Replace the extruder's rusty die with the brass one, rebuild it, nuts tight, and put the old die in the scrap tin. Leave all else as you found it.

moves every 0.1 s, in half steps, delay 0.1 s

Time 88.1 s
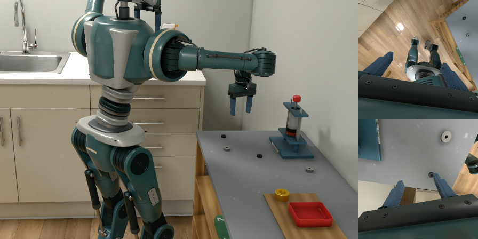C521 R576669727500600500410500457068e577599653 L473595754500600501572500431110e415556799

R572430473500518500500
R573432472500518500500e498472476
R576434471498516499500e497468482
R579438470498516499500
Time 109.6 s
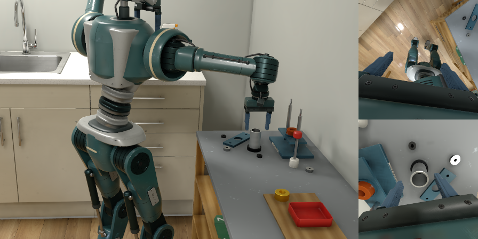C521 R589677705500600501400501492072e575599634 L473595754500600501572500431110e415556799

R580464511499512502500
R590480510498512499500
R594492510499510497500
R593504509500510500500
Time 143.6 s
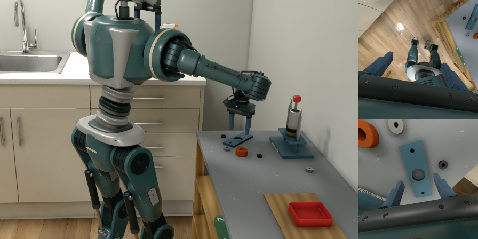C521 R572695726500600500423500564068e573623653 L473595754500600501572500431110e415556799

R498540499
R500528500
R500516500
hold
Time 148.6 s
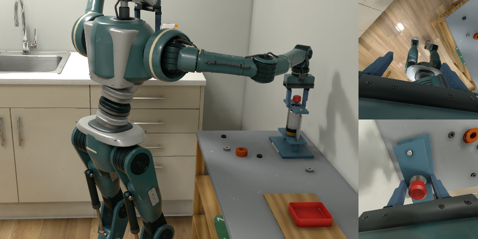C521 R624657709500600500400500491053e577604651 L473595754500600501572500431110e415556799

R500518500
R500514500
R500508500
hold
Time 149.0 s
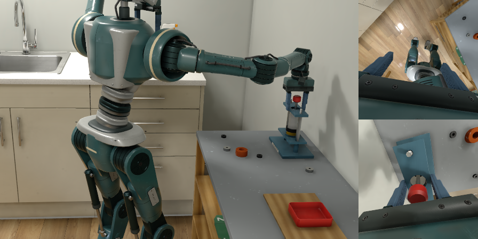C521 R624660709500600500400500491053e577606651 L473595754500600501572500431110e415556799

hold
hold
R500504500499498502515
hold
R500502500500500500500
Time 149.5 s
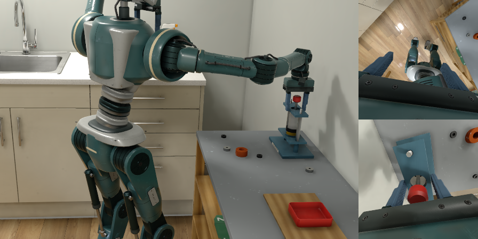C521 R624661709500600500400500490066e577606651 L473595754500600501572500431110e415556799

hold
R500492500
R500482500
R500464500500498500500
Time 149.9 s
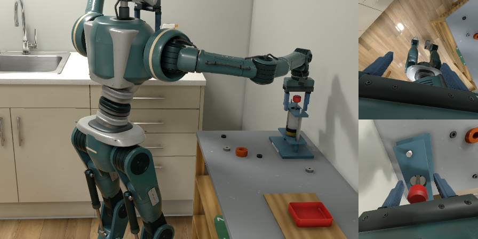C521 R624659709500600500400500491068e577605651 L473595754500600501572500431110e415556799

R498442499500496500500
R495420497500492500500
R490404494500488500500
R477404488500486500500
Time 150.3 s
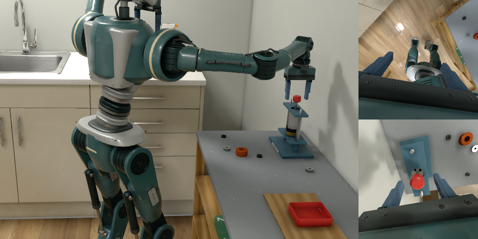C521 R623643708500600500401500485068e577599650 L473595754500600501572500431110e415556799

R463420480499486502500
R449458469499486502500
R438508460502486501500e487502425
R434550458502484501500
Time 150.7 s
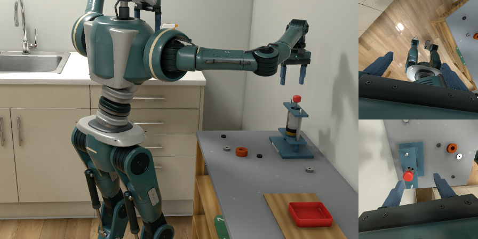C521 R613633702501600500403501474068e576596638 L473595754500600501572500431110e415556799

R437576462499482502500
R443590466499482502500
R450594470499482502500
R456598471499482502500
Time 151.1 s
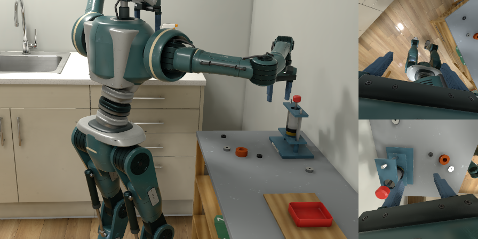C521 R600652694500600500408500461068e572601625 L473595754500600501572500431110e415556799

R459600475502482501500
R464602478502484501500
R467604480500484500500
R473604484500484500500
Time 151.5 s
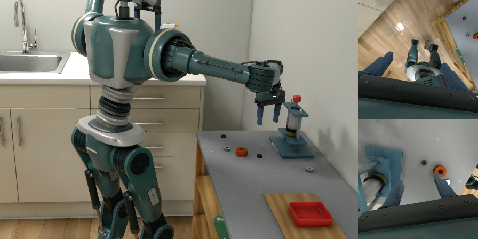C521 R592674689500600500414500450068e569605619 L473595754500600501572500431110e415556799

R480602486500486500500
R487590490500490500500
R493566496500492500500
R497538501
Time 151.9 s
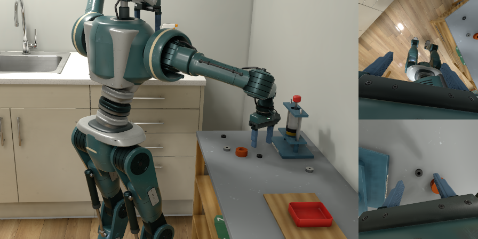C521 R589693687500600500418500443068e569610621 L473595754500600501572500431110e415556799

R500514500
R498502499
hold
R500500500
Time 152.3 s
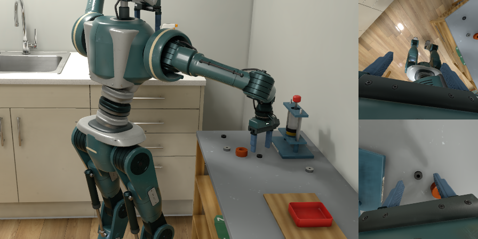C521 R589695687500600500418500442068e569611621 L473595754500600501572500431110e415556799

R500510500500500500468
R500526500e504502509
R500534500500498500500
R500532500
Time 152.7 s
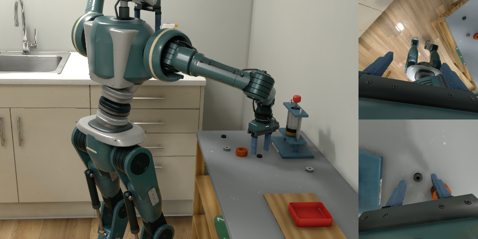C521 R589700688500600500419500442049e569612623 L473595754500600501572500431110e415556799

R498524499
hold
hold
hold
R500500500500500500464
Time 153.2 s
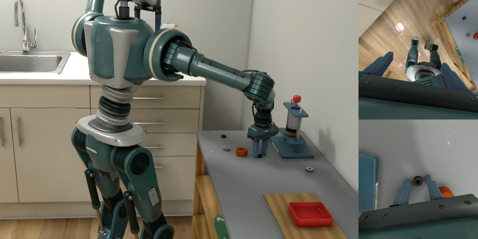C521 R589703687500600500419500442036e569613624 L473595754500600501572500431110e415556799

hold
hold
hold
hold
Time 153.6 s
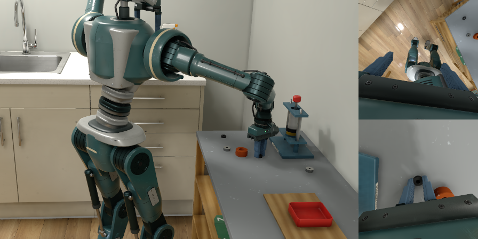C521 R589703687500600500419500442020e569613624 L473595754500600501572500431110e415556799

hold
R500494500
R500482500
R503462499500498500500
R504444500500492500500
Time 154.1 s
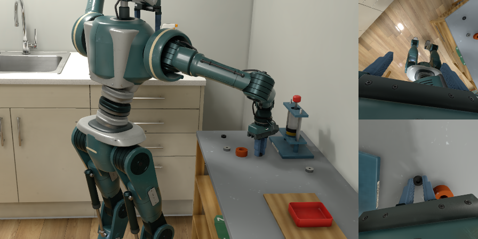C521 R589698687500600500419500441019e569611622 L473595754500600501572500431110e415556799

R511426502500488500500
R520412505500482500500
R532406505499478502500
R540408508499478502500
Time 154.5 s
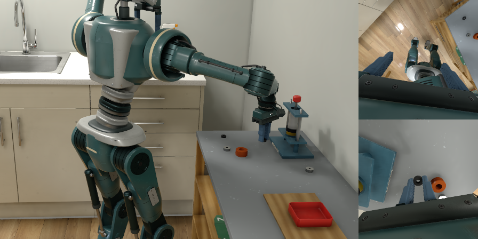C521 R593680688500600500428500431019e569606619 L473595754500600501572500431110e415556799

R550414509500476500500
R557418511500474500500
R561422511500476500500
R567426512500476500500
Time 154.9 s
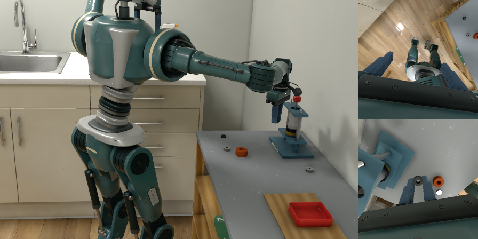C521 R605662690500600501441500419019e571603623 L473595754500600501572500431110e415556799

R572430513498476499500
R576434513498478499500
R570444512498482499500e517476553
R559456510500486500500e514480550
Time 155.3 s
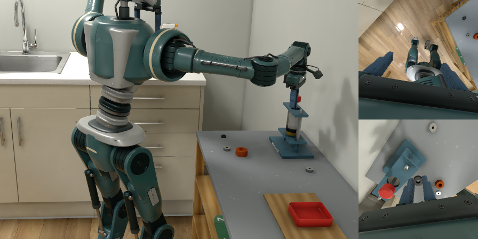C521 R620648693499600500455500410019e575600634 L473595754500600501572500431110e415556799

R540472508501492498500
R517490503
hold
hold
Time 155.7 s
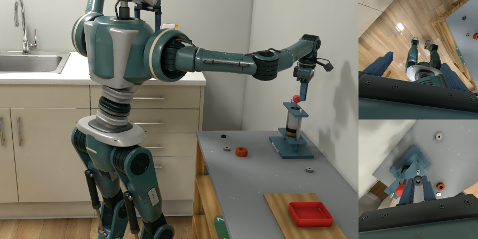C521 R626644694500600500459500409019e576599638 L473595754500600501572500431110e415556799

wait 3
R500502500
hold
R500502500
hold
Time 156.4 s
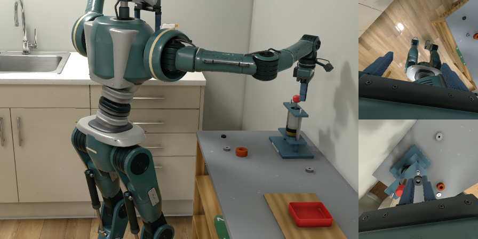C521 R626644694500600500459500409019e576599638 L473595754500600501572500431110e415556799

hold
R500526500
R500550500
R500552500
R500538500
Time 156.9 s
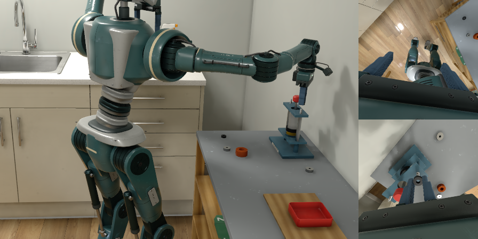C521 R626651694500600500459500409019e575601638 L473595754500600501572500431110e415556799

R500532500
R500532500
R500522500
hold
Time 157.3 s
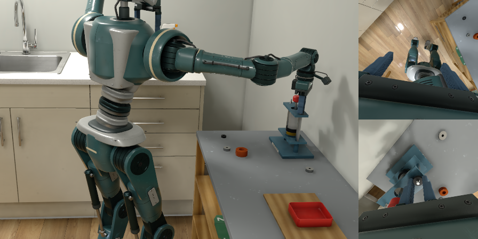C521 R626658694500600500458500409020e575603638 L473595754500600501572500431110e415556799

hold
hold
R500506500500500500523
hold
R500504500
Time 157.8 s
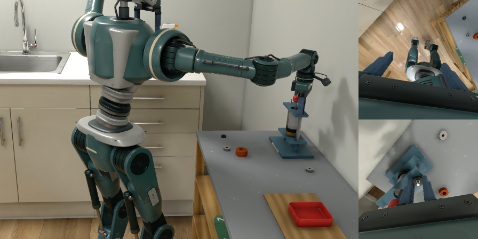C521 R626658694500600500458500409026e575603638 L473595754500600501572500431110e415556799

hold
hold
hold
R501498503
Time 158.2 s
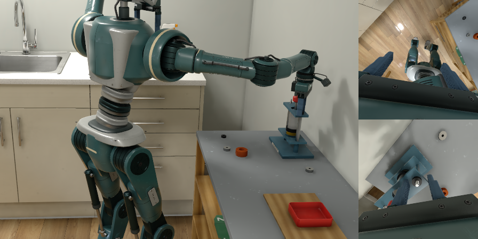C521 R626658693500600500458500409042e575603637 L473595754500600501572500431110e415556799

R501492503
R501482503
R500470500
R502460489500496500500
